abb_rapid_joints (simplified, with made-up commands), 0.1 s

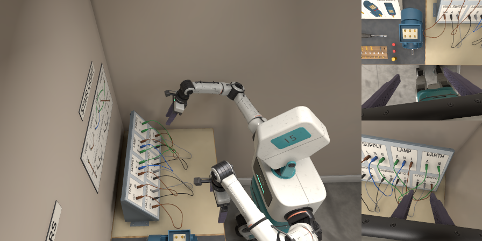R joints 103 82 -78 95 85 -91 21, 488 -512 1119, 41 -6 -91, -14 -99 0, 49. L joints 138 23 -99 93 -46 98 -111, 365 74 1229, 0 0 -100, 0 -100 0, 128. Torso joints 389. Base. Camera 580 608 2427, -9 -64 -76, -99 17 -2
T_ROB_R: MoveAbsJ [102.7,81.8,-78.4,95.0,85.2,-90.8,20.6], v10, fine, tool0;
T_ROB_R: g_MoveTo 48.6;
T_ROB_L: MoveAbsJ [138.2,23.2,-99.3,92.8,-45.6,98.5,-110.6], v10, fine, tool0;
T_ROB_L: g_MoveTo 128.0;
Set_torso [389.1];
Set_base [0.0,0.0,0.0];

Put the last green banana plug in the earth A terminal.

Stop;
